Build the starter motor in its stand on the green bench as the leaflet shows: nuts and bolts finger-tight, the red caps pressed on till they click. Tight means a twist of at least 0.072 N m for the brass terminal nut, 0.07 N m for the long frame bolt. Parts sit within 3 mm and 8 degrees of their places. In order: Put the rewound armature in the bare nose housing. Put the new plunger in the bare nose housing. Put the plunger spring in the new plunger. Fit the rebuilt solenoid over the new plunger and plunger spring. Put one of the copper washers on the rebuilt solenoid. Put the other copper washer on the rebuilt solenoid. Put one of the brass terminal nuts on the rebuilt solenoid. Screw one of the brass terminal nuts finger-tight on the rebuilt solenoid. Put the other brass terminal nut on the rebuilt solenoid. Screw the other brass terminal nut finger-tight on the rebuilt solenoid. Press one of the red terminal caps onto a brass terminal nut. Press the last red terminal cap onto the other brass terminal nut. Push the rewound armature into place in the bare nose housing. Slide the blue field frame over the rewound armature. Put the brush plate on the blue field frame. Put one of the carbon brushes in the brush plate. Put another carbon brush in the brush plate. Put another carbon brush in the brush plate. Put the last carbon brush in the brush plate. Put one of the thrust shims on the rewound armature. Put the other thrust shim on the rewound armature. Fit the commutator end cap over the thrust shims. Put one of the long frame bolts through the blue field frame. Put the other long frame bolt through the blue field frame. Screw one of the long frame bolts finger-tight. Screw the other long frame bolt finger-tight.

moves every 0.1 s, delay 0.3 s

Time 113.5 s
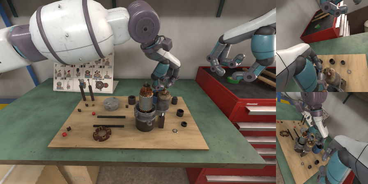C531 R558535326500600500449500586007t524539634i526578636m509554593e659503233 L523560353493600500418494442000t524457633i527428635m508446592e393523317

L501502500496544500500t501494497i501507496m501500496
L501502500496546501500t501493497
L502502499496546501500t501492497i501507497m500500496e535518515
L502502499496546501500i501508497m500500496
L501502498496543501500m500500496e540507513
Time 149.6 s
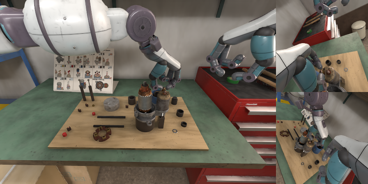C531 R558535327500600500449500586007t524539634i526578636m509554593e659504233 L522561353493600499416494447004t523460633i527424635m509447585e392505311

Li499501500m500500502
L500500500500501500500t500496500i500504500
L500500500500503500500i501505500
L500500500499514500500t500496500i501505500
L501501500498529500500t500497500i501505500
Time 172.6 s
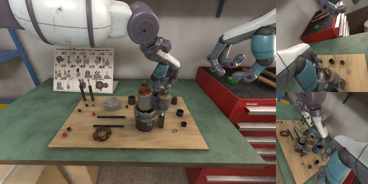C531 R558535326500600500449500586007t524539634i526578636m509554593e659503233 L522561353493600500418495444000t524456633i527428636m509446593e393495307

L501502501497541501500t501495497i502508497m500501496
L502502500496543501500t501495497i501507497e518539521
L502502500496544501500m500500496
L502502499496545501500t501494497i501507497m500500496e534530521
L502503499496546501500t501493497m500500496
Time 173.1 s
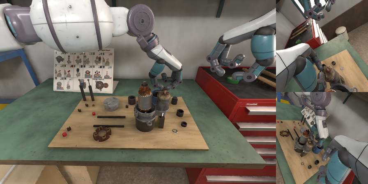C531 R558535326500600500449500586007t524539634i526578636m509554593e659503233 L523560353493600501400493503000t524456633i527428636m509446590e396512315

L502503499496535501500t502492496i502508496m500500496e534514514
L501502499498518501500
Lt502490496m500500496
hold
Lt502491496m500500497
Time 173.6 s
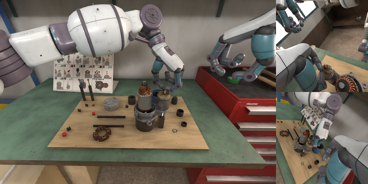C531 R558535327500600500449500586007t524539634i526578636m509554593e659503232 L524561353494600500421495561000t524457633i528429635m509446584e410522323

L500502500500499501500t501496498i500503499m500499500
L500502500500497501500t500501500i500501500m500500502
L499501500501487500500i500499500
L499501500502472500500t500501500e475489490
L498500501503461500500t500501500i500498500
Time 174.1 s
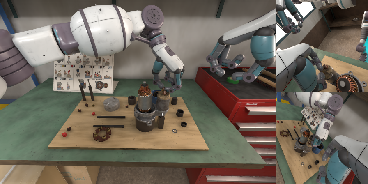C531 R558535327500600500449500586007t524539634i526578636m509554593e659504233 L524561353493600500421494560000t524457633i528429635m509446581e411522323

L497500500503456499500t500502500i500497500e464474480
L497500500503456498500t500502500i499497500
L498500500504457498500t500501500e476461477
L499499500504458499500i499498500m500500501
L499498499503460499500m500500504e495454479
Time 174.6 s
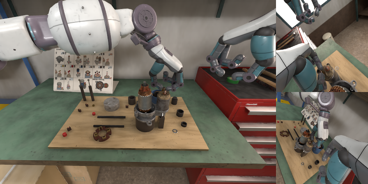C531 R559535327500600500449500586007t524539634i526578636m509554593e660504233 L523561353492600499400492502003t523459633i528426635m509446583e397512316

L499498499503464499500m500500506
L500498499503477499500m500500506
L500499500502490499500m500500505
Lt501499500m500499504
hold
